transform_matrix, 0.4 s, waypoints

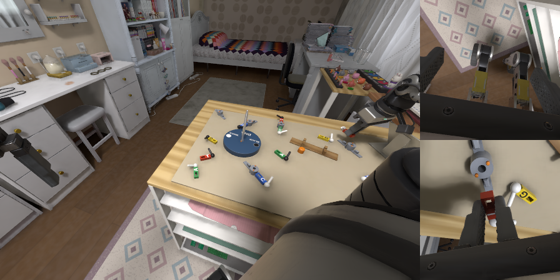R 186 -763 70, 28 -10 -95, 35 94 0, 14. L 378 142 229, 0 0 -100, 0 -100 0, 110. Base. Head -34 41. Camera 109 -48 441, 62 -43 -66, -57 -82 0
right matrix: -0.894 0.349 0.282 0.186 0.334 0.937 -0.102 -0.763 -0.299 0.003 -0.954 0.070; gripper: 0.014
left matrix: 1.000 0.000 0.001 0.378 0.000 -1.000 -0.001 0.142 0.001 0.001 -1.000 0.229; gripper: 0.110
base: 0.000 0.000 0.000
head: -0.602 0.722

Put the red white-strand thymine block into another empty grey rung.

right matrix: -0.886 0.370 0.280 0.187 0.354 0.929 -0.107 -0.766 -0.300 0.004 -0.954 0.070; gripper: 0.010
left matrix: 1.000 0.001 0.000 0.378 0.001 -1.000 -0.001 0.142 0.000 0.001 -1.000 0.229
head: -0.600 0.722
